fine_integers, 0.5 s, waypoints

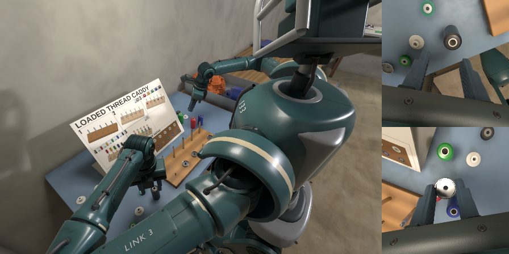R 455 -182 119, 26 17 -95, 55 -83 0, 28. L 298 256 104, 0 0 -100, -63 -78 0, 44. Base. Camera 13 424 656, 44 -60 -67, -81 -59 0
45525,-18235,11942,-28853,-8694,-4644,2845,29838,25566,10387,29587,-10530,82,4400,0,0,0

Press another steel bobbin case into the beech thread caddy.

34161,-9149,12536,-29408,-7144,-4512,1707,29767,37464,7805,28462,-13256,28,4400,-17,-7,1
